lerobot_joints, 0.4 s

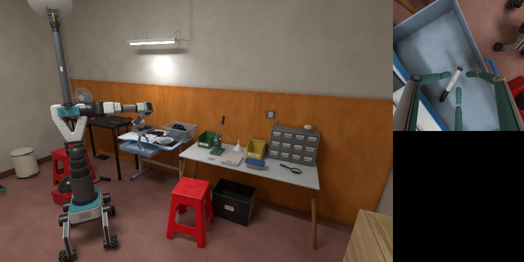R joints 75 87 -105 106 76 -55 -48, 408 -563 50, 0 0 -100, 31 95 0, 43, tips 0 -28 200, 24 14 199, -24 14 199. Torso joints 259. Base. Camera -1691 -282 933, 87 -38 -32, -40 -92 1
{"j1.pos": 74.6, "j2.pos": 86.5, "j3.pos": -104.9, "j4.pos": 105.9, "j5.pos": 76.2, "j6.pos": -54.9, "j7.pos": -48.1, "grip.pos": 25, "thumb_x.pos": 0.0, "thumb_y.pos": -28.1, "thumb_z.pos": 199.5, "index_x.pos": 24.3, "index_y.pos": 14.2, "index_z.pos": 199.4, "middle_x.pos": -24.1, "middle_y.pos": 14.3, "middle_z.pos": 199.1, "t1.pos": 259.1, "forward.pos": 0.0, "left.pos": 0.0, "turn_left.pos": 0.0}

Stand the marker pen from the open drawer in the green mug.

{"j1.pos": 76.9, "j2.pos": 83.1, "j3.pos": -112.2, "j4.pos": 102.3, "j5.pos": 75.7, "j6.pos": -49.9, "j7.pos": -47.7, "grip.pos": 25, "thumb_x.pos": 0.0, "thumb_y.pos": -27.6, "thumb_z.pos": 199.5, "index_x.pos": 24.0, "index_y.pos": 14.1, "index_z.pos": 199.3, "middle_x.pos": -23.6, "middle_y.pos": 13.8, "middle_z.pos": 199.0, "t1.pos": 259.5, "forward.pos": 0.0, "left.pos": -0.1, "turn_left.pos": 0.0}
